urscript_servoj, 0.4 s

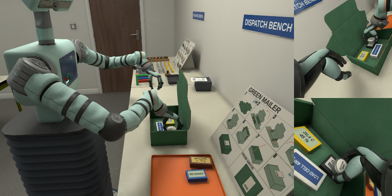R joints 56 25 -63 87 49 -90 99, 531 -33 44, 0 1 -100, 100 -1 0, 47, tips 13 7 105, 17 67 105, 3 67 105. L joints 26 60 -20 115 85 -69 39, 471 230 161, 0 -26 -97, -91 41 -11, 25, tips 13 -20 104, 17 -58 106, 3 -58 105. Torso joints 299. Base. Camera 415 -852 585, 0 91 -41, 100 -3 -5
servoj([0.9833, 0.4414, -1.0974, 1.5232, 0.8577, -1.5678, 1.7202]) # right
rq_move(107) # right
set_thumb([0.013, 0.007, 0.105]) # right
set_index([0.017, 0.067, 0.105]) # right
set_middle([0.003, 0.067, 0.105]) # right
servoj([0.4466, 1.0429, -0.3425, 2.0077, 1.4789, -1.2050, 0.6794]) # left
rq_move(175) # left
set_thumb([0.013, -0.020, 0.104]) # left
set_index([0.017, -0.058, 0.106]) # left
set_middle([0.003, -0.058, 0.105]) # left
set_torso([0.299])
set_base([0.000, 0.000, 0.0000])

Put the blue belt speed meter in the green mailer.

servoj([1.0148, 0.6240, -1.0179, 1.7546, 1.0302, -1.5901, 1.5109]) # right
rq_move(51) # right
set_thumb([0.013, 0.000, 0.105]) # right
set_index([0.017, 0.078, 0.105]) # right
set_middle([0.003, 0.077, 0.105]) # right
servoj([0.4482, 1.0428, -0.3437, 2.0099, 1.4772, -1.2070, 0.6834]) # left
rq_move(176) # left
set_thumb([0.013, -0.021, 0.104]) # left
set_index([0.017, -0.059, 0.105]) # left
set_middle([0.003, -0.059, 0.105]) # left
